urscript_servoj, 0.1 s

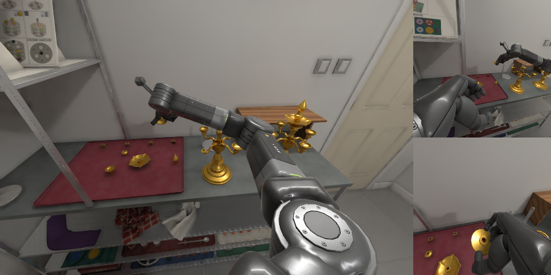R joints 81 52 -63 93 38 -90 113, 620 -364 271, 54 19 -82, 33 -95 0, 30, tips 16 16 108, 16 79 109, 6 44 64, -11 42 57, -22 41 52. L joints 81 56 -55 101 122 -63 17, 439 125 365, -30 -63 -71, -78 59 -20, 40, tips 15 -20 124, 21 -74 125, 4 -74 125, -12 -75 122, -27 -77 109. Torso joints 325. Base. Head -47 33. Camera 64 -64 586, 56 -61 -56, -73 -68 2
servoj([1.4112, 0.9048, -1.0966, 1.6228, 0.6663, -1.5689, 1.9800]) # right
rq_move(174) # right
set_thumb([0.016, 0.016, 0.108]) # right
set_index([0.016, 0.079, 0.109]) # right
set_middle([0.006, 0.044, 0.064]) # right
set_ring([-0.011, 0.042, 0.057]) # right
set_little([-0.022, 0.041, 0.052]) # right
servoj([1.4221, 0.9760, -0.9554, 1.7596, 2.1236, -1.0918, 0.2982]) # left
rq_move(150) # left
set_thumb([0.015, -0.020, 0.124]) # left
set_index([0.021, -0.074, 0.125]) # left
set_middle([0.004, -0.074, 0.125]) # left
set_ring([-0.012, -0.075, 0.122]) # left
set_little([-0.027, -0.077, 0.109]) # left
set_torso([0.325])
set_base([0.000, 0.000, 0.0000])
set_head([-0.8188, 0.5769])

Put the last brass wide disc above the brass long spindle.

servoj([1.4129, 1.0857, -1.0433, 1.7601, 0.8079, -1.5098, 1.8643]) # right
rq_move(214) # right
set_thumb([0.017, 0.034, 0.103]) # right
set_index([0.019, 0.061, 0.103]) # right
set_ring([-0.010, 0.042, 0.057]) # right
servoj([1.4240, 0.9754, -0.9551, 1.7589, 2.1235, -1.0933, 0.2991]) # left
set_thumb([0.015, -0.019, 0.124]) # left
set_base([0.000, 0.000, 0.0001])
